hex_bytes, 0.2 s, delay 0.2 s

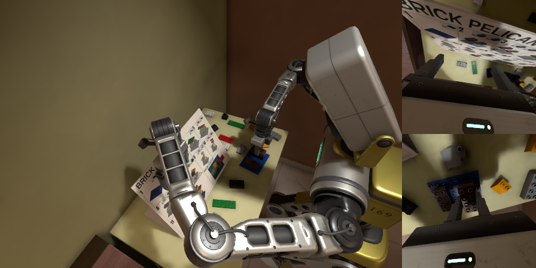R 205 804 618, 0 100 0, 58 0 81, 30. L -134 611 392, 0 100 0, 49 0 87, 110. Base. Camera 851, -6 73 68, 100 8 0

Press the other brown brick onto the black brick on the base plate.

8037FB8687ED7F37FDD04800800800800800800000800800800
